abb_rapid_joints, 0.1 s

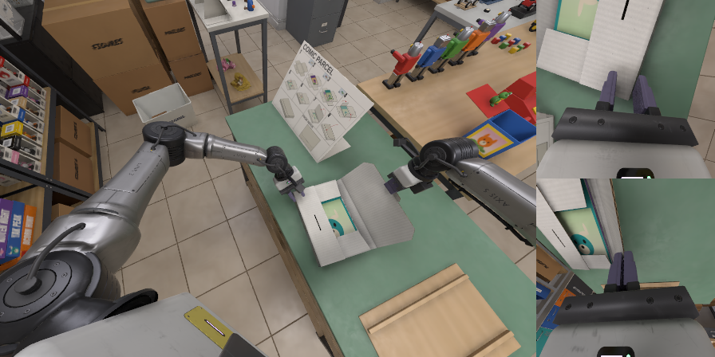R joints 94 31 -110 79 -76 75 -6, 599 -188 1015, -9 7 -99, 76 -64 -11, 2. L joints 64 37 -92 96 -79 46 -84, 475 62 888, -12 -64 -76, -80 51 -31, 28. Torso joints 401. Base. Camera 213 32 1529, 37 22 -90, 52 -86 0
T_ROB_R: MoveAbsJ [94.3,31.5,-109.5,79.3,-76.3,74.6,-5.9], vmax, fine, tool0;
T_ROB_R: g_MoveTo 1.9;
T_ROB_L: MoveAbsJ [63.7,36.9,-92.3,95.5,-79.3,45.7,-84.4], vmax, fine, tool0;
T_ROB_L: g_MoveTo 27.8;
Set_torso [401.4];
Set_base [0.0,0.0,0.0];

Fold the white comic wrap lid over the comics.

T_ROB_R: MoveAbsJ [94.3,31.7,-109.4,79.5,-76.4,74.7,-7.4], vmax, fine, tool0;
T_ROB_R: g_MoveTo 0.2;
T_ROB_L: MoveAbsJ [63.6,36.8,-92.4,95.3,-79.3,45.7,-84.3], vmax, fine, tool0;
T_ROB_L: g_MoveTo 27.7;
Set_base [-0.1,0.2,0.0];
